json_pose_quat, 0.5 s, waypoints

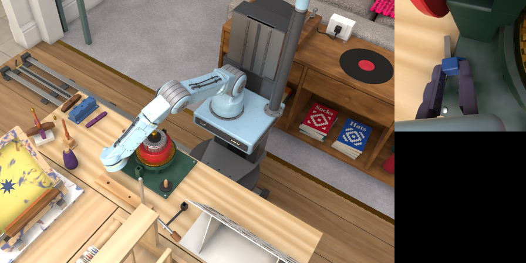R 556 -187 28, -61 -32 -73, -46 89 -1, 20. Base. Camera 1235 607 1423, -53 -35 -77, -59 81 4
{"arm": {"position": [0.556, -0.187, 0.028], "rotation": [0.358, 0.221, -0.902, 0.092], "gripper": 0.020}, "base": [0.000, 0.000, 0.000]}

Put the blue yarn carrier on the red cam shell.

{"arm": {"position": [0.556, -0.187, 0.033], "gripper": 0.000}, "base": [0.000, -0.001, 0.000]}
